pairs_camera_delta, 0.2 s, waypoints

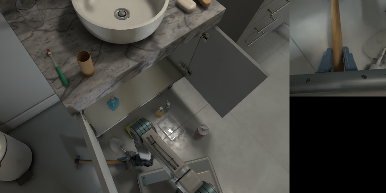R -165 426 1398, -82 24 52, 1 -91 42, 21. Camera 1496, 5 -43 -90

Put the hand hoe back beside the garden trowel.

position x=-2 y=+7 z=+15 rotation rx=+0.3 ry=+1.0 rz=-0.3 grip=-21
